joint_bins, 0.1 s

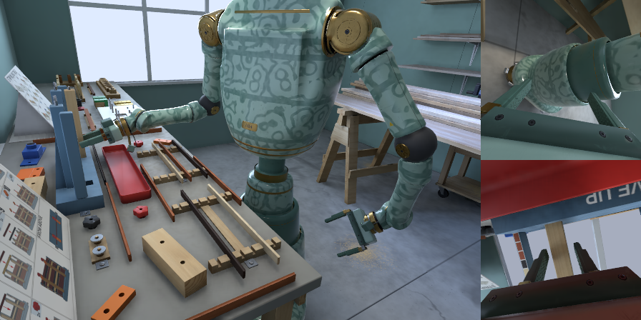R joints -12 16 17 102 -4 -19 -146, 456 -477 895, 91 -34 -26, 35 94 0, 50. L joints 6 43 -122 56 -100 -68 36, -7 276 628, 30 -72 -62, -45 -68 58, 110. Torso joints 391. Base. Camera 855 539 1258, -72 -58 -39, -64 77 4

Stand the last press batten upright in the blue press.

119 124 130 137 125 129 129 166 128 128 128 128 128 128 128 255 128 128 128 128
